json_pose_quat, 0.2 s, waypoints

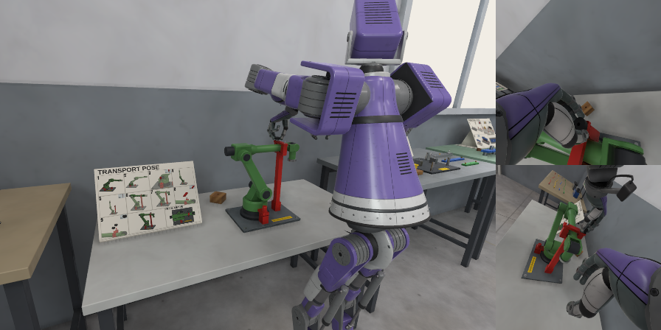R 453 -234 391, -2 -3 -100, 42 91 -3, 41, tips 15 19 124, 24 75 125, 6 75 126, -10 40 66. L 506 -5 391, 0 0 -100, -78 -63 -1, 21, tips 16 -30 124, 24 -65 125, 6 -66 125, -10 -41 63. Base. Camera -552 679 614, 86 -43 -29, -43 -90 4
{"right": {"position": [0.453, -0.234, 0.391], "rotation": [0.005, -0.216, -0.976, 0.015], "gripper": 0.041, "thumb": [0.015, 0.019, 0.124], "index": [0.024, 0.075, 0.125], "middle": [0.006, 0.075, 0.126], "ring": [-0.010, 0.040, 0.066]}, "left": {"position": [0.506, -0.005, 0.391], "rotation": [0.003, -0.902, 0.432, 0.000], "gripper": 0.021, "thumb": [0.016, -0.030, 0.124], "index": [0.024, -0.065, 0.125], "middle": [0.006, -0.066, 0.125], "ring": [-0.010, -0.041, 0.063]}, "base": [0.000, 0.000, 0.000]}

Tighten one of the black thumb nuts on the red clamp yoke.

{"right": {"rotation": [0.005, -0.216, -0.976, 0.016], "ring": [-0.010, 0.041, 0.065]}, "left": {"position": [0.507, -0.004, 0.392], "rotation": [0.000, -0.770, 0.638, 0.003], "gripper": 0.005, "thumb": [0.016, -0.046, 0.119], "index": [0.023, -0.057, 0.123], "middle": [0.006, -0.058, 0.122], "ring": [-0.010, -0.041, 0.061]}}
